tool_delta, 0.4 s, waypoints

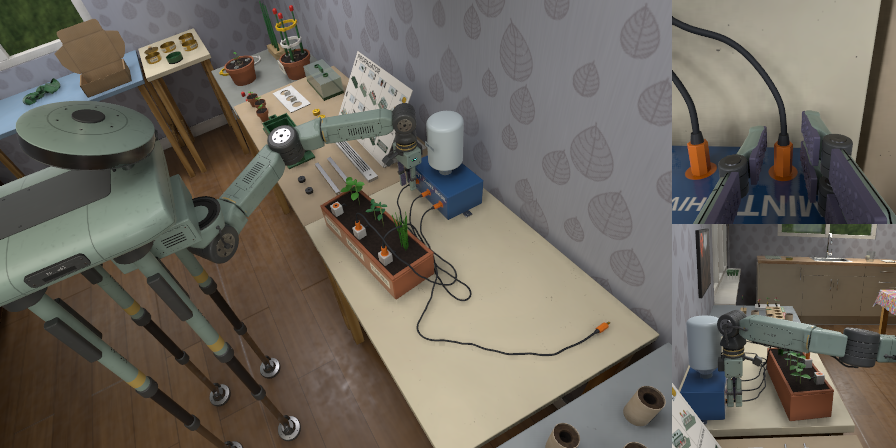R 60 945 1063, -1 100 0, -43 0 90, 28. Base. Camera 1001, -14 71 69, 98 20 0

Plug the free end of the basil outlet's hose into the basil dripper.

R521486387501499500500 B500499500
